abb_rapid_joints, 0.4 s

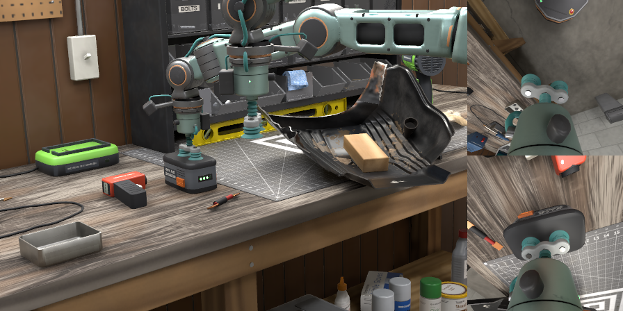R joints 99 23 -5 29 -4 -68 119, 695 -519 64, 1 -1 -100, 65 -76 1, 0. L joints 138 -7 48 90 40 -48 11, 506 -26 224, 0 0 -100, 0 100 0, 40. Torso joints 728. Camera 402 1081 462, 12 -96 -24, -99 -11 -4
T_ROB_R: MoveAbsJ [98.8,23.4,-5.0,29.3,-3.8,-68.1,119.4], vmax, fine, tool0;
T_ROB_R: g_MoveTo 0.0;
T_ROB_L: MoveAbsJ [138.4,-7.3,48.4,90.1,40.2,-47.8,11.1], vmax, fine, tool0;
T_ROB_L: g_MoveTo 40.0;
Set_torso [727.9];

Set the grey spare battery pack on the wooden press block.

T_ROB_R: MoveAbsJ [103.1,23.0,-6.5,33.7,-3.3,-67.6,119.0], vmax, fine, tool0;
T_ROB_L: MoveAbsJ [138.6,-7.0,48.6,90.7,40.2,-47.5,11.2], vmax, fine, tool0;
